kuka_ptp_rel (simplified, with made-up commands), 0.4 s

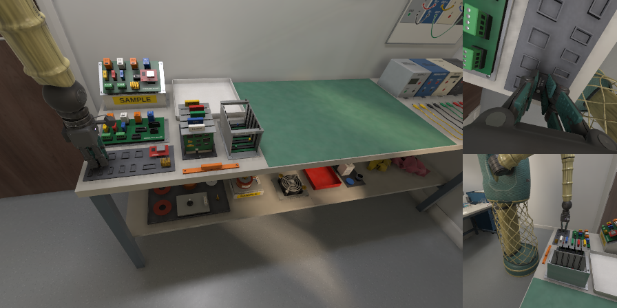R joints 115 -16 4 109 25 -7 68, 624 -82 32, 0 -1 -100, -97 -23 0, 17. Torso joints 807. Base. Camera 112 -412 580, 69 -13 -71, -9 -99 9

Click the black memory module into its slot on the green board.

PTP_REL {A1 1.42, A2 0.06, A3 0.05, A4 0.68, A5 0.00, A6 -0.76, A7 -0.08}
GRIP(8.2)
